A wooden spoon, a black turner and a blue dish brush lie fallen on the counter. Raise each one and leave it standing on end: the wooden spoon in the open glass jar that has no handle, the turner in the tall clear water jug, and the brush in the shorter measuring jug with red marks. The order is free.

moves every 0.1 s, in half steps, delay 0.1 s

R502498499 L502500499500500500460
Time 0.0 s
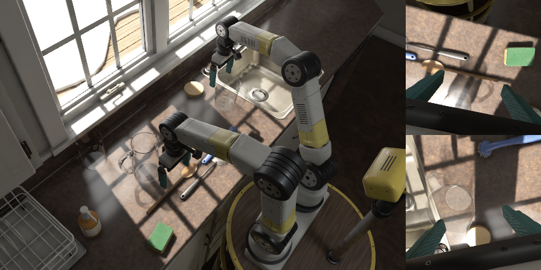C551 R538773547500600500438500421110e598697483 L494773419500600500438500421110e561681366

L493508495500504500460
L477522488500512500460
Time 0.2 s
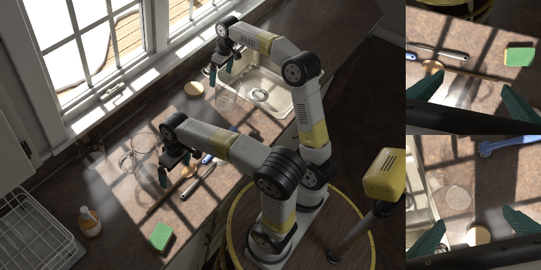C551 R538773547500600500438500421110e598697483 L494773419500600500438500422110e561681366

L471532484500522500500
L472532486500530500500
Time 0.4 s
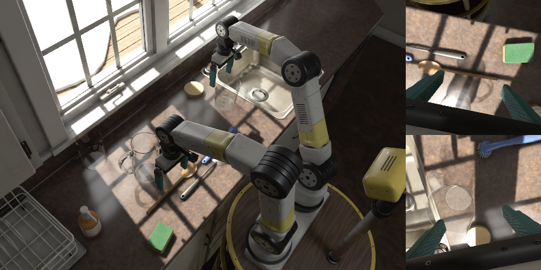C551 R538773547500600500438500421110e598697483 L491777418501600500433500426108e559681368

L474530487501536502460
L474528487501536502463
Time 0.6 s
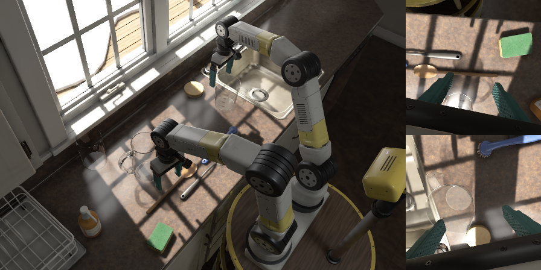C551 R538773547500600500438500421110e598697483 L487780416501600500424500435065e556681369

L477526488501536502500
L480526488500536500500
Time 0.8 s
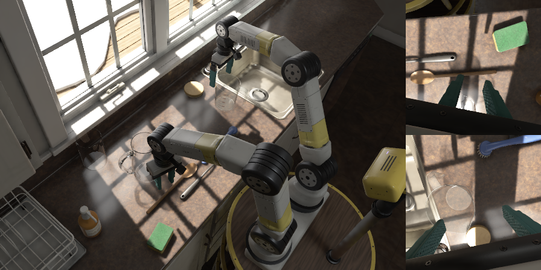C551 R538773547500600500438500421110e598697483 L485784415501600500416500446039e554682370

L481526490500536500500
L482526492501538502500
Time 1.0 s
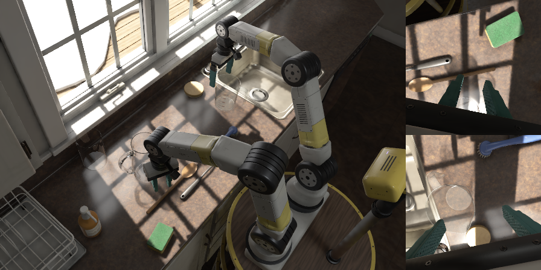C551 R538773547500600500438500421110e598697483 L482787414501600500409501459039e551683371

L483526491501538502500
L485526490498536501500
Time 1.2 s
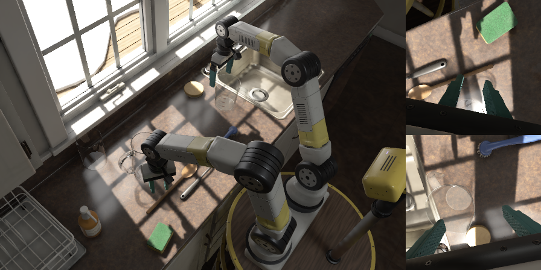C551 R538773547500600500438500421110e598697483 L480790413500600500404500473039e549683372

L484526493498536501500
L487524493500536500500
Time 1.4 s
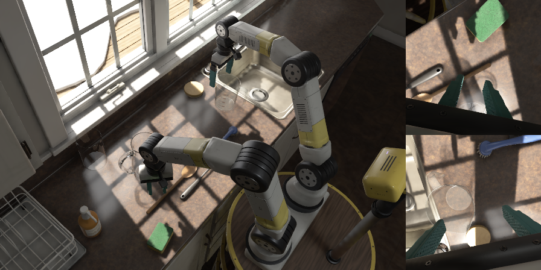C551 R538773547500600500438500421110e598697483 L478793412500600500401500487039e547684373

L489524492501536502500
L489524492501536502500
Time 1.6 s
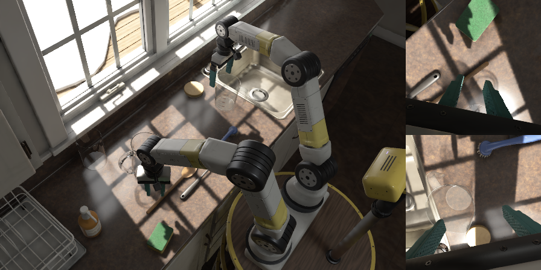C551 R538773547500600500438500421110e598697483 L476796412500600500400500501039e544685374

L490524494500536500500
L493524495500536500500
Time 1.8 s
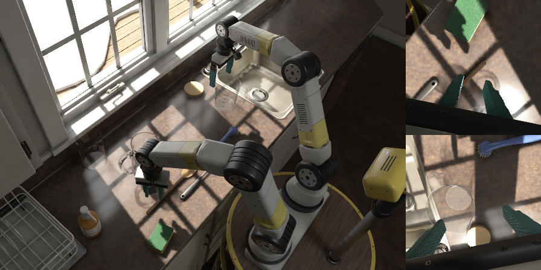C551 R538773547500600500438500421110e598697483 L475799411500600500401500515039e543686374

L494522497500536500500
L494522494500536500500
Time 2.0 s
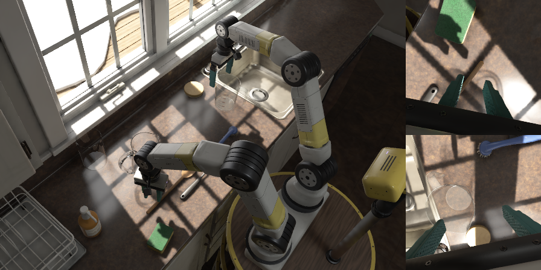C551 R538773547500600500438500421110e598697483 L474801411500600500404500529039e541686374

L495522496501536502500
L496522497501536502500
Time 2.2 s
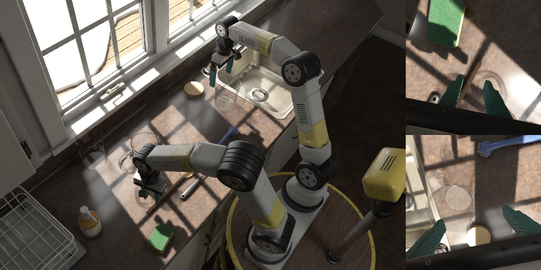C551 R538773547500600500438500421110e598697483 L473804410500600500409500542039e539687375

L498522497500532500500
L499524498500524500500
